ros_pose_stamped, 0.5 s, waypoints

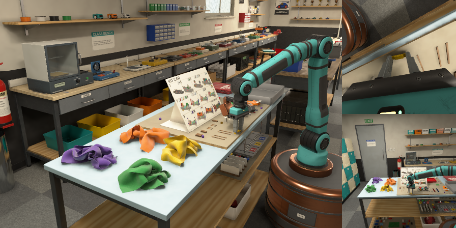R 656 218 33, 0 0 -100, 80 60 0, 36. Base. Camera 1181 1577 618, -12 -93 -33, -99 13 0
pose: {position: {x: 0.6565, y: 0.2179, z: 0.0331}, orientation: {x: 0.449, y: 0.893, z: 0.002, w: 0.000}}
gripper: {position: 0.0358}
base: {forward: 0.0000, left: 0.0000, turn_left: 0.000}

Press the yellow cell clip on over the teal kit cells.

pose: {position: {x: 0.6563, y: 0.2181, z: 0.0329}, orientation: {x: 0.449, y: 0.893, z: 0.002, w: 0.000}}
gripper: {position: 0.0000}
